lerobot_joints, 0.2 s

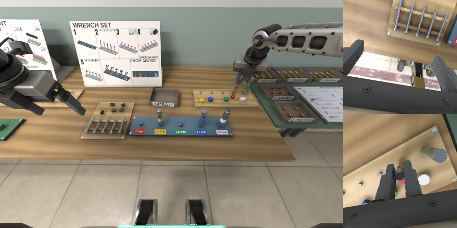R joints 102 37 -120 63 -81 62 -139, 614 -320 81, 25 -7 -97, -28 -96 0, 14. L joints 135 80 -124 130 -86 87 -133, 348 314 168, 17 0 -99, -1 -100 0, 110. Torso joints 360. Base. Head 0 50. Camera 117 0 429, 64 0 -77, 0 -100 0
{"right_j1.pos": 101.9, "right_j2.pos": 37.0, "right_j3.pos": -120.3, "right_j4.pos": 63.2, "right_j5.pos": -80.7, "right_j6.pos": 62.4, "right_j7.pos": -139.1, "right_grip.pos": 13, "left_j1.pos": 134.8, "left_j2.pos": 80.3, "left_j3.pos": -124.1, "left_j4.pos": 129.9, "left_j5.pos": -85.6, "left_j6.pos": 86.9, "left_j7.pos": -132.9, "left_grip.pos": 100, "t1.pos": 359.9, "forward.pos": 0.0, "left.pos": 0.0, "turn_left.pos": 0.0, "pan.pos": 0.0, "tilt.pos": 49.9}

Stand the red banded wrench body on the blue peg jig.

{"right_j1.pos": 101.9, "right_j2.pos": 37.0, "right_j3.pos": -120.3, "right_j4.pos": 63.2, "right_j5.pos": -80.7, "right_j6.pos": 62.5, "right_j7.pos": -138.8, "right_grip.pos": 0, "left_j1.pos": 134.8, "left_j2.pos": 80.4, "left_j3.pos": -124.1, "left_j4.pos": 129.9, "left_j5.pos": -85.6, "left_j6.pos": 87.0, "left_j7.pos": -132.9, "left_grip.pos": 100, "t1.pos": 359.9, "forward.pos": 0.0, "left.pos": 0.0, "turn_left.pos": 0.0, "pan.pos": 0.0, "tilt.pos": 49.9}
